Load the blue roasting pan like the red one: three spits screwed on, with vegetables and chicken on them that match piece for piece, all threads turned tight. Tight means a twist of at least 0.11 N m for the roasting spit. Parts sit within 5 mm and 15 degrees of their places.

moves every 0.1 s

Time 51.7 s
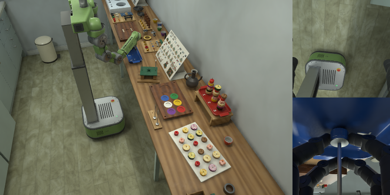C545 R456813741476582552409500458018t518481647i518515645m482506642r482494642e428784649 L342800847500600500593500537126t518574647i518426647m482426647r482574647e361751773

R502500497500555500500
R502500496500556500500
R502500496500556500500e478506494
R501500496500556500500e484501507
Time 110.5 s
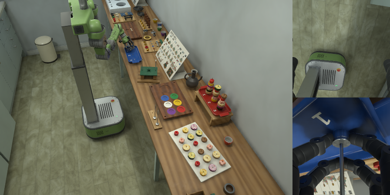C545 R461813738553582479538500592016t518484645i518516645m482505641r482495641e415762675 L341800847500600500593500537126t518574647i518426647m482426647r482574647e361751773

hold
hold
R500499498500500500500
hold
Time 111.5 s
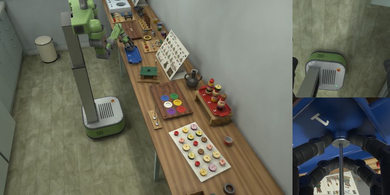C545 R462813738552582477541499591020t518482646i518517646m482506642r482493642e415762675 L342800847500600500593500537126t518574647i518426647m482426647r482574647e361751773

Rt500499500i500501500m500503500r500497500
Rt500499500i500501500
Rt500497499i500504499m500505500r500495500
Rt500495500i500506500m500511502r500489502
Ri500506500m500512503r500488503
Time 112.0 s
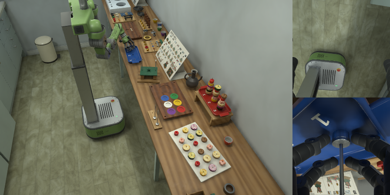C545 R462813737552582477541500591029t518477646i518522645m482515643r482485643e415761676 L342800847500600500593500537126t518574647i518426647m482426647r482574647e361751773

Ri500506502m500510504r500490504
hold
Rm500504501r500497501
Rt500500501i500501501
Rr500499500
Ri500500501
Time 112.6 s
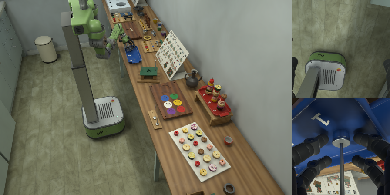C545 R462813737552582477541500591033t518476647i518524647m482524646r482477646e415761676 L342800847500600500593500537126t518574647i518426647m482426647r482574647e361751773

R499500499
R495490501500501500500
R490477503i500501500r500498501
R491461502i500500499m500501500
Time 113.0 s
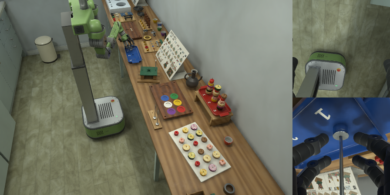C545 R459807739552582476542500591033t518476647i518525647m482524646r482476647e415759677 L342800847500600500593500537126t518574647i518426647m482426647r482574647e361751773

R497450498500499500500r500499500
R516450489499496500500
R538456479499495500500
R550461474500495500500
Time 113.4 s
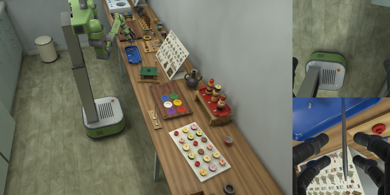C545 R466788735553582479537500593033t518476647i518525647m482525646r482476646e417753674 L341800847500600500593500537126t518574647i518426647m482426647r482574647e361751773

R551462473500494500500
R549463470499494499500
R547465466499494499500
R545469460500494499500
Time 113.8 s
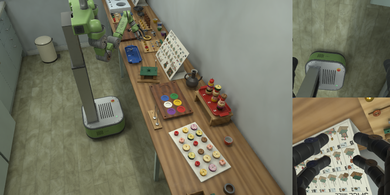C545 R491771720554582484527500596033t518476647i518525647m482525646r482476646e426752667 L342800847500600500593500537126t518574647i518426647m482426647r482574647e361751773

R543473454500494499500
R540477449500495499500
R537480446500495500500
R534484443499495500500
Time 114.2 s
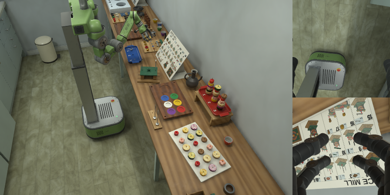C545 R508761697556582490519499598033t518476647i518525647m482525646r482476646e433753655 L342800847500600500593500537126t518574647i518426647m482426647r482574647e361751773

R532486441499495499500
R530489440500495499500
R528491439500495500500
R526493437499496500500
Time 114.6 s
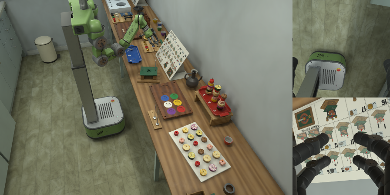C545 R521757671556582494511499599033t518476647i518525647m482525646r482476646e437756643 L342800847500600500593500537126t518574647i518426647m482426647r482574647e361751773

R524495435499497500500
R520498434
R517501433
R513504433500502499500
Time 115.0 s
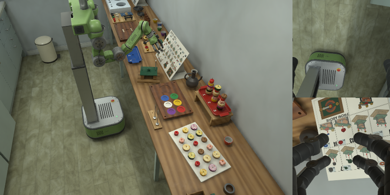C545 R528757646556582495509500600033t518476647i518525647m482525646r482476646e440758630 L342800847500600500593500537126t518574647i518426647m482426647r482574647e361751773

R510506433500504499500
R507509432499506500500
R504512432499508500500
R499516433500509500500
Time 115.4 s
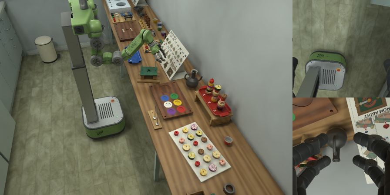C545 R531762613556582490518499598033t518476647i518525647m482525646r482476646e439761620 L342800847500600500593500537126t518574647i518426647m482426647r482574647e361751773

R496517433500511500500
R493519434499513500500
R490522434499514500500
R488524436499515499500
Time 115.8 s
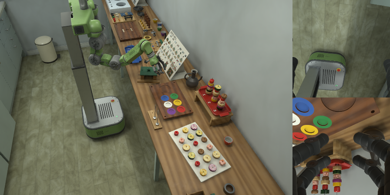C545 R528771585553582480536499593033t518476647i518525647m482525646r482476646e436766612 L342800847500600500593500537126t518574647i518426647m482426647r482574647e361751773

R487525437499516500500
R486526437500517500500
R486525436500516500500
R485525436499516500500
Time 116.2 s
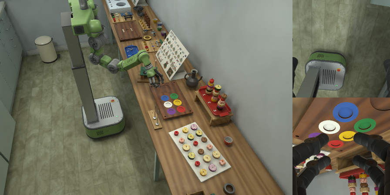C545 R521782557547583468557499582033t518476647i518525647m482525646r482476646e433770606 L342800847500600500593500537126t518574647i518426647m482426647r482574647e361751773

R485526436499517500500
R486526437499517500500
R486525437499516500500
R486525438499516500500
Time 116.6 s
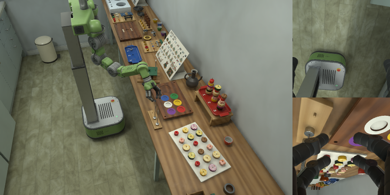C545 R514793530537583458575500566033t518476647i518525647m482525646r482476646e434773598 L342800847500600500593500537126t518574647i518426647m482426647r482574647e361751773

R487524440499515499500
R489520451499513499500
R492514465499509500500
R496507481499505500500
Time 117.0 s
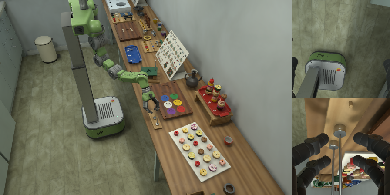C545 R509800512531582452584500554033t518476647i518525647m482525646r482476646e436773590 L342800846500600500593500537126t518574647i518426647m482426647r482574647e361751773

hold
R500500500
hold
hold
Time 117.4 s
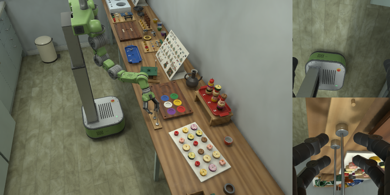C545 R509801510530582451585500552033t518476647i518525647m482525646r482476646e436773590 L342800847500600500593500537126t518574647i518426647m482426647r482574647e361751773

hold
Re505514495
Re505514495
Re505514495
Re505514495
Re505514495
Re505514495
Re505514495
hold
R500501500
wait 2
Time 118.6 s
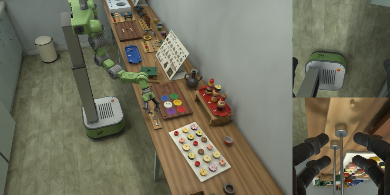C545 R510801510530582451585500552033t518476647i518525647m482525646r482476646e436773590 L342800847500600500593500537126t518574647i518426647m482426647r482574647e361751773

Re505514495
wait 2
R502505494e501493497
R506511488e504492493
R509515484e508497490 Le500498500
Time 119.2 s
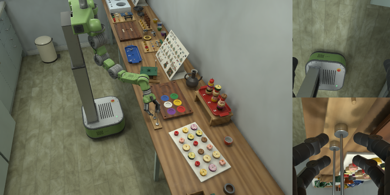C545 R511803508530582451585500552033t518476647i518525647m482525646r482476646e437771589 L341800847500600500593500537126t518574647i518426647m482426647r482574647e361750773

R509517484
R508515487
R505514491
R502508495
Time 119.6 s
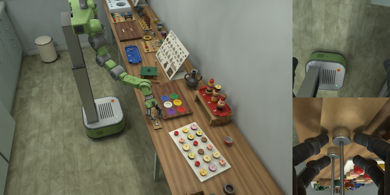C545 R514810502530582451585500552033t518476647i518524646m482525646r482476646e440771585 L342800846500600500593500537126t518574647i518426647m482426647r482574647e361750773

hold
hold
Rt500504499i500498500m500498500r500502500
Rt500510499i500492500m500492500r500508500
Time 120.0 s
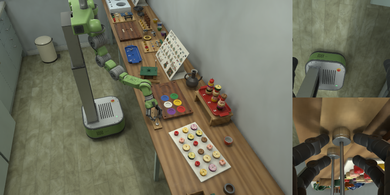C545 R514810502530582451585500552030t518478647i518523646m482524646r482477646e440771585 L342800847500600500593500537126t518574647i518426647m482426647r482574647e361750773

Rt500506500i500489500m500489500r500511500
Rt500505500i500494500m500490500r500505500
Rt500499500i500501500m500495500r500505500
R499501499t500504499i500495498m500498499r500503499
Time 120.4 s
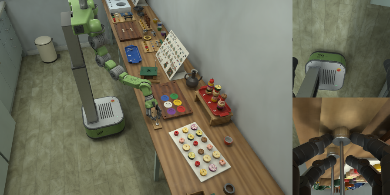C545 R514810502530582451585500552023t518481647i518520647m482514646r482485647e440771585 L342800847500600500593500537126t518574647i518426647m482426647r482574647e361750773

Rt500508497i500488496m500493497r500509497
Rt500513495i500482493m500488494r500514494
Ri500481493m500488494r500513494
Ri500484494m500494497r500506497
Rt500507498i500489497m500500501r500500501
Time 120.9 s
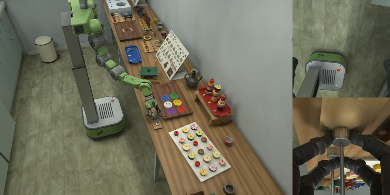C545 R514811502530582451585500552019t518483646i518518646m482506643r482494643e440771585 L342800847500600500593500537126t518574647i518426647m482426647r482574647e361750773

Rt500506498i500491498m500502501r500498501
hold
R500499499
R500491499
